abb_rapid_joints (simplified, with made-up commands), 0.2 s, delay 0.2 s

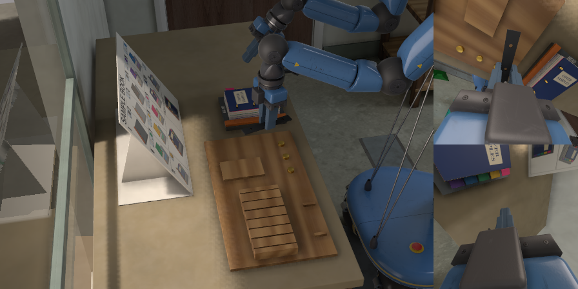R joints -5 7 110 0 -77 -86, 603 -168 109, 64 6 -76, 77 0 64, 0. L joints -9 29 84 -1 -110 28, 604 137 92, 6 0 -100, 33 -94 2, 21. Torso joints 658. Base. Camera 877 1413 1109, -8 -76 -64, -99 14 -5
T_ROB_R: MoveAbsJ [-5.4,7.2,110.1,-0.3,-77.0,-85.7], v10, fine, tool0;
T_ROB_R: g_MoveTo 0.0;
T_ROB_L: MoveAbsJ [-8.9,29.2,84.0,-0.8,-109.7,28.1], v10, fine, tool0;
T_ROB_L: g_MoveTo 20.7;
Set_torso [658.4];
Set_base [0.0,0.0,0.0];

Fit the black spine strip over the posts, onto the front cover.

T_ROB_L: MoveAbsJ [-17.7,36.5,71.1,-0.2,-107.1,20.6], v300, fine, tool0;
T_ROB_L: g_MoveTo 0.2;
Set_base [0.0,-0.1,0.0];
